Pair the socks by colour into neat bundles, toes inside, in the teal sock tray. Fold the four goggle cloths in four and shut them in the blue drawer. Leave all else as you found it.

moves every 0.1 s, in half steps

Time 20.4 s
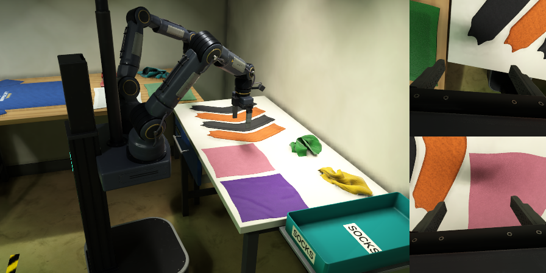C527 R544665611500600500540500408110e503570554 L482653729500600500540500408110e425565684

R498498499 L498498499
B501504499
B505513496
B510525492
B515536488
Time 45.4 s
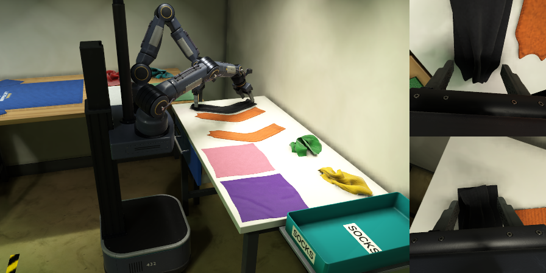C527 R567688748540584537568500426058e505618661 L494689730500600500475500403073e449566735

R497498496500500500468 L499498497500500500460
L498498499500500500465
R499498497
hold
hold
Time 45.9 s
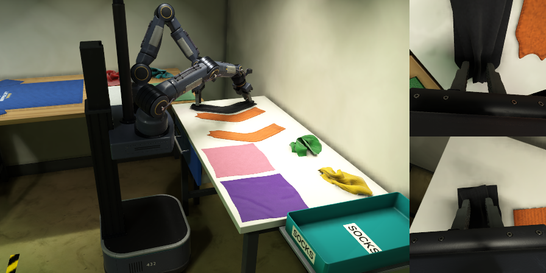C527 R567688748540584537568500426026e506618661 L494689730500600499475499403029e449566736

hold
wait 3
R498502499 L499502497
R498506499 L499506497
R498510499 L498512499
R499512497 L498514499
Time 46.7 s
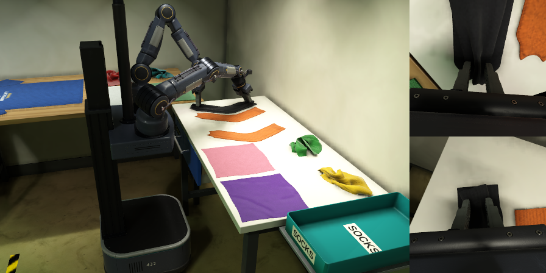C527 R567689748540584537568500426026e505619661 L494690730500600499474499403024e450567736

R498514499 L500514500e512512507
R496514498 L500514500e512512507
R496510498 L498512499e512508504
R499506497 L498506499e508504502
Le506504501
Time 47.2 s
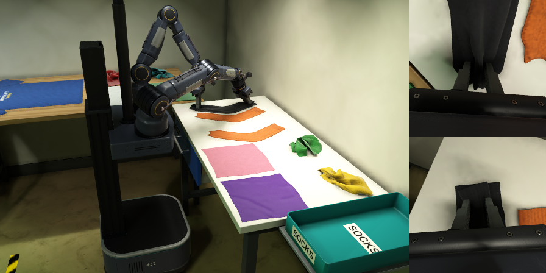C527 R567693749540584537568500426025e505621662 L494694730500600499475499403024e453569737

hold
hold
R498500499500500500518 L499500497503500499518
hold
L499500497500500500500
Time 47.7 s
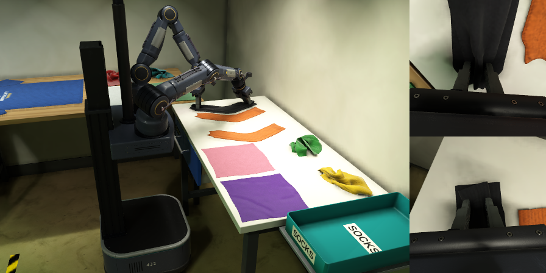C527 R567693749540584537568500426025e505621662 L494694730500600500475500403024e453569736

hold
hold
hold
R499500497500500500517 L499500497500500500519
hold
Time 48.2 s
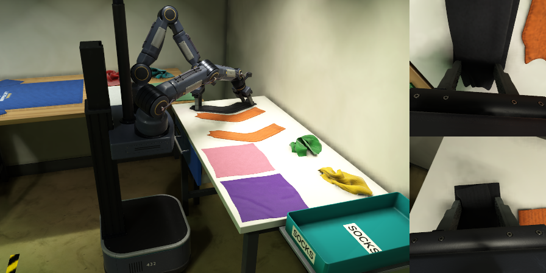C527 R567693749540584537568500426060e505622662 L494694731500600500475500403060e453569736

hold
hold
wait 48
R495480493 L499484497
R492460486500500500497 L497468496500500500496
R487442473e510440469 L495466497500508500500
